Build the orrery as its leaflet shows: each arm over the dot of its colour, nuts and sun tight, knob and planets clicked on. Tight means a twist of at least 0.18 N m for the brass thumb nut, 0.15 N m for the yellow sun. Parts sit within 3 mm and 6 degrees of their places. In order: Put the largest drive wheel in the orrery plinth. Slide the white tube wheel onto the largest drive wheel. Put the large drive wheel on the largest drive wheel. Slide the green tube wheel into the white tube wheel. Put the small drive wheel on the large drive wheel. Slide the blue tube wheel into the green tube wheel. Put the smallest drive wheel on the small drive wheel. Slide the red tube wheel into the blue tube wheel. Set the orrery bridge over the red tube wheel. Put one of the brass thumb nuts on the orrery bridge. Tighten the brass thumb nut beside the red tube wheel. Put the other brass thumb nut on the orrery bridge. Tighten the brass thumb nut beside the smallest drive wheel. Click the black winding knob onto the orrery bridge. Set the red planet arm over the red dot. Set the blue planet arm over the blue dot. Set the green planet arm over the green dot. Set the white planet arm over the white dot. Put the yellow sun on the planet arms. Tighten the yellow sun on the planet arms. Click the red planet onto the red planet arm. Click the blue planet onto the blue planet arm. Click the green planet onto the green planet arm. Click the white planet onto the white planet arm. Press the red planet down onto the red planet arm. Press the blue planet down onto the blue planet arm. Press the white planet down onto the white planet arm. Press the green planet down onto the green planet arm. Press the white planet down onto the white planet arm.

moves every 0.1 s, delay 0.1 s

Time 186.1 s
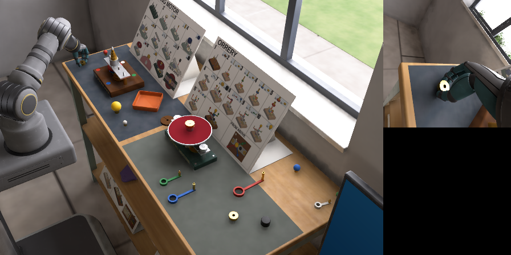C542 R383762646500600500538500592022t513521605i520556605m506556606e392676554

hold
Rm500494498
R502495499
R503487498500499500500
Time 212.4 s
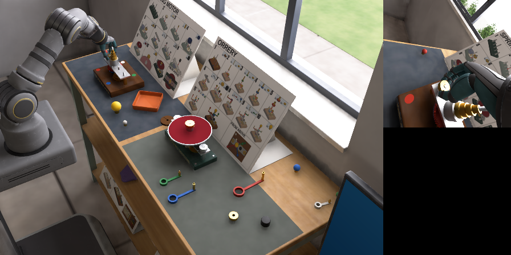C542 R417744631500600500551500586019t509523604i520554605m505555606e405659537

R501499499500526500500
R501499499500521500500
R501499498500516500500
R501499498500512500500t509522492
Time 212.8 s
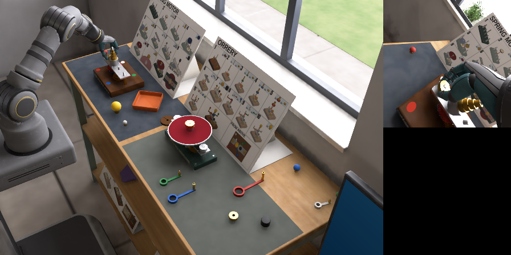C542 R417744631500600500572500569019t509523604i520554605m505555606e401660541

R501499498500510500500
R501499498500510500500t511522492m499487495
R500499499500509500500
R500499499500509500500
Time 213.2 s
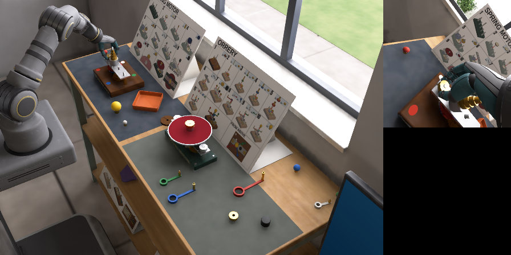C542 R417744631500600500580500560018t509523604i521554605m505555606e399661543

R500499499500509500500
R500499499500500500500
R501499499500497500500t512523492m500487494
hold
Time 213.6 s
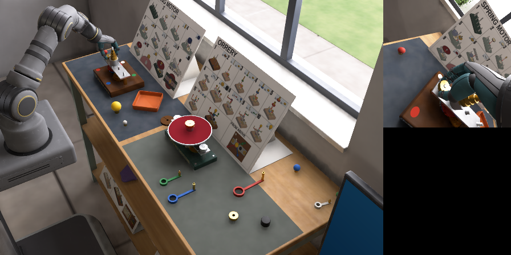C542 R417744631500600500585500553019t510523604i521554605m505556606e398661544

Rt506521492
hold
Rt502518494i498491497m499489495
Rt501508498i499496499m500495498
Rt500499500i500501500m501500500
Ri500501500m500501500
Rt501499500i500502500m500501500
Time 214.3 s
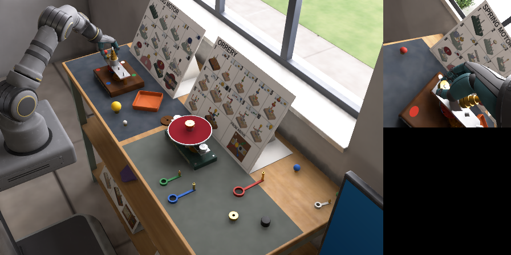C542 R417743631500600500582500557020t516523604i521554605m506556606e399661543

Rt501498500i500502500m500502500
Rt500496500i500504500m500504500
Rt498495500i499506500m500505500
Rt497496500
R500498499t497498500
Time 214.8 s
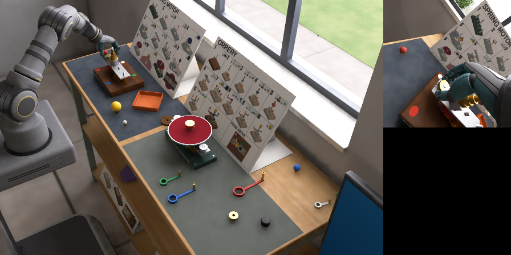C542 R417743631500600500583500557029t516518604i521560605m506561606e399661543

R501491499
R501480498
R503464495t499500500
R505451489
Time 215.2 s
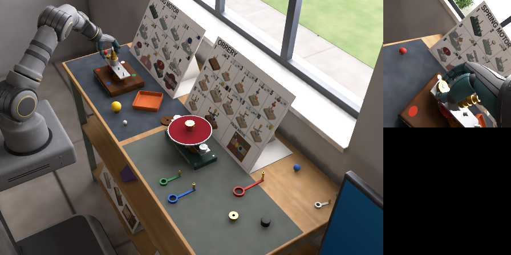C542 R417741631500600500583500557033t513517604i520562605m506563606e399660543

R512444478
R518446467500501500500
R524462455
R528482447e499470456
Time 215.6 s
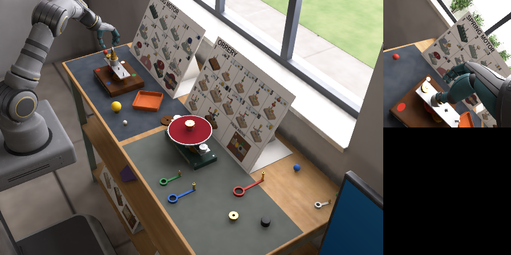C542 R420726626500600500583500556033t513516604i520562605m506563606e398651534

R527509448
R523531456500501501500
R515541471
R509540484
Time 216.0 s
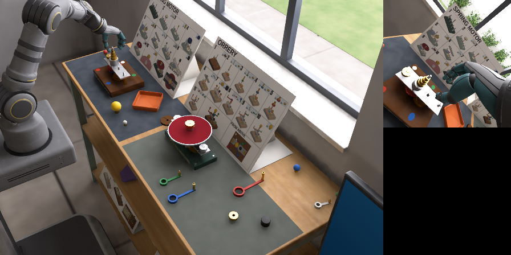C542 R428724610500600501583499556033t513516604i520562605m506563606e398643523

R504529492499501500500
hold
hold
hold
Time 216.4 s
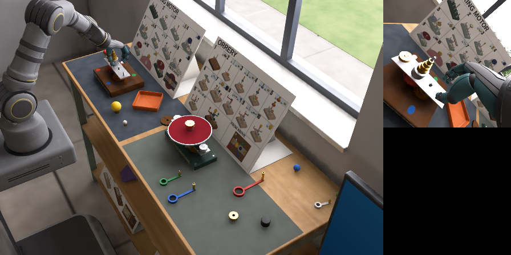C542 R430735606500600500584500555033t513516604i520562605m506563606e399645524

hold
hold
B502493500
B507480500
B512464499
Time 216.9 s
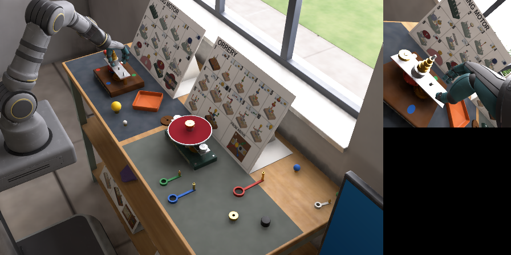C542 R431735605500600500584500555033t513516604i520562605m506563606e400645524

B516453499
B517448499
B516452499
B512461499
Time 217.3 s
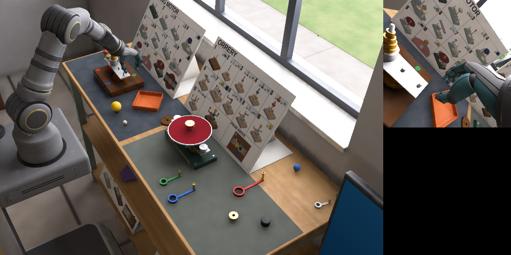C542 R446735592500600500584500555033t513516604i520562605m506563606e413645512

B508477500
hold
hold
hold
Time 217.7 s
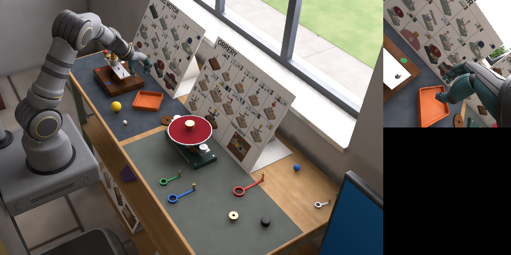C542 R453735586500600500584500555033t513516604i520562605m506563606e422645505

hold
hold
hold
hold
R503497490500501500500t500496500i500503500m500503499
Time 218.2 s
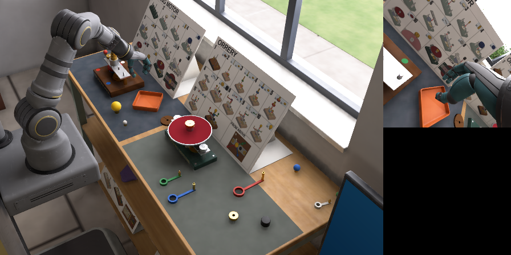C542 R453735586500600500584500555033t513516604i520562605m506563606e421645505

R506496478500503500500
R512494460500505500500t500497500
R516495446500507500500
R520496436500508500500
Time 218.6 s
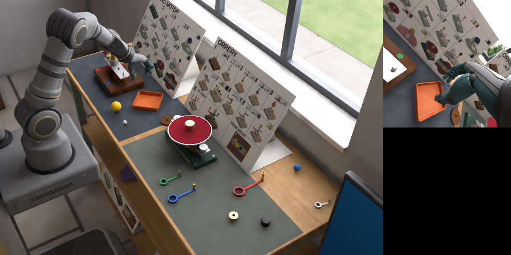C542 R455734579500600500585500552039t513513604i520565605m506565605e420642502

R522497432500508500500
R524498430500509501500
R525499430499509501500
R526500430499509501500
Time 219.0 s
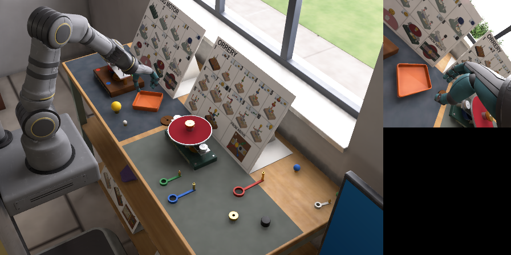C542 R461733561501600500589499545040t513513604i520565605m506565605e412636492

R527500430499509500500
R529501431500509500500
R530501431500509500500
R531502432500509500500
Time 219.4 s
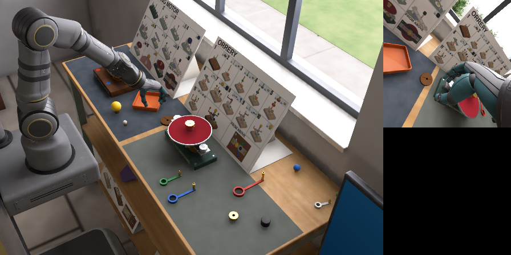C542 R470733536500600500594500535040t513513604i520565605m506565605e406633485

R531502432499510500500
R533503433499510500500
R534503434499510500500
R536504435500509500500
